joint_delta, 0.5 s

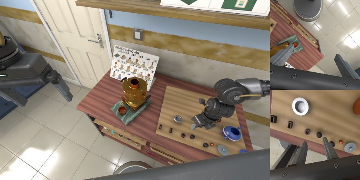R joints 94 65 -125 137 -66 -21 -28, 306 -383 947, 0 0 -100, 9 -100 0, 40. L joints 143 36 -96 138 -72 47 -162, 325 207 1302, 0 0 -100, 0 100 0, 110. Torso joints 846. Camera 127 -11 1538, 64 -9 -77, -13 -99 0

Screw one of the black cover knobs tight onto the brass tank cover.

R359642499447616416046500 L502500500496498503496500 T498
